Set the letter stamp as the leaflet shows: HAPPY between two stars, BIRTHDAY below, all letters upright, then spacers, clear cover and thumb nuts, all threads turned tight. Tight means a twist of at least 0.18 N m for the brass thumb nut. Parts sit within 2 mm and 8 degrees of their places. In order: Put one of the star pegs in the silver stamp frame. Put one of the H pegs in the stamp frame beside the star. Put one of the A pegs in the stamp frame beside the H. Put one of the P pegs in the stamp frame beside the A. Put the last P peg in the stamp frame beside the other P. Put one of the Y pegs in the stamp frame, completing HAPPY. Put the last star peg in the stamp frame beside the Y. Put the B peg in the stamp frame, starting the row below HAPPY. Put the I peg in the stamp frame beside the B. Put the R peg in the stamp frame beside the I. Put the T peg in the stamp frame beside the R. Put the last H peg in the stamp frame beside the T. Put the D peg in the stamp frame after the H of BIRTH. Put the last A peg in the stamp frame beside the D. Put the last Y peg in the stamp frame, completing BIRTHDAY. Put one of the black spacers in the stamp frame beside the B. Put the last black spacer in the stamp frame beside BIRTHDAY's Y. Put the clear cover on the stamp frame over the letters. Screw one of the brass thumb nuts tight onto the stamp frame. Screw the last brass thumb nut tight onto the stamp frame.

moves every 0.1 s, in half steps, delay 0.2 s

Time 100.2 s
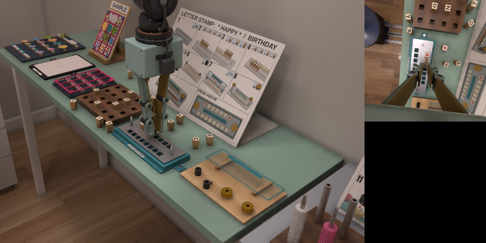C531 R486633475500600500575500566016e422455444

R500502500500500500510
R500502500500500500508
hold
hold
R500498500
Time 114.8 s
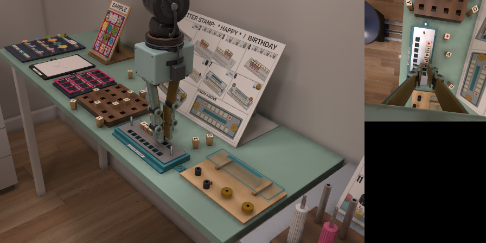C531 R493634467500600500576500565016e425457439

hold
hold
R500502500500500500510
R500502500500500500508
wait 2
R500494500
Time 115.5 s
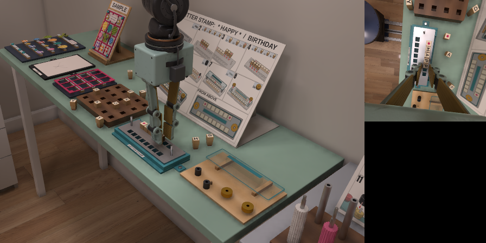C531 R493634467500600500576500565024e425457439

R500484500
R489468504
R472456514500498500500
R449462529500494500500
R423482542500490500500
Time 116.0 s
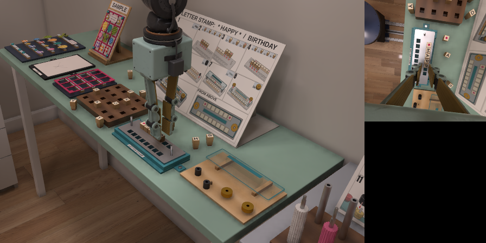C531 R491630468500600500575500566024e423454438

R408498551498488500500
R402500552498486502500
R402500552500486502500
R402500550501486504500
R413500546501488504500
